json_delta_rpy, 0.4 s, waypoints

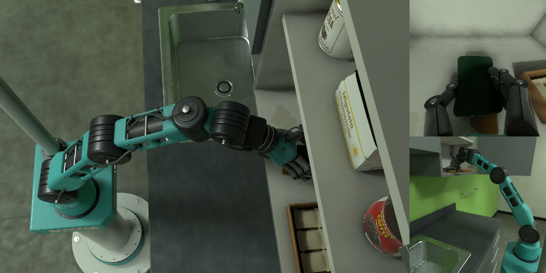R 693 -111 1420, 83 -24 -50, -18 -97 17, 45, tips 0 -33 122, 19 25 123, 0 26 124, -19 28 124. Camera 421 -395 2296, 4 38 -92, 100 -9 0

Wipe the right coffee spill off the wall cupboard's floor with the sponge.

{"arm": {"position": {"x": -39.2, "y": -10.2, "z": -3.2}, "rotation": {"roll": 0.0, "pitch": 0.1, "yaw": -0.1}, "grip": 0.28, "thumb": {"thumb_x": 0.0, "thumb_y": 4.9, "thumb_z": -0.5}, "index": {"index_x": 0.0, "index_y": 0.3, "index_z": -0.3}, "middle": {"middle_x": 0.0, "middle_y": -5.0, "middle_z": -0.8}, "ring": {"ring_x": 0.0, "ring_y": -3.0, "ring_z": -0.8}}}
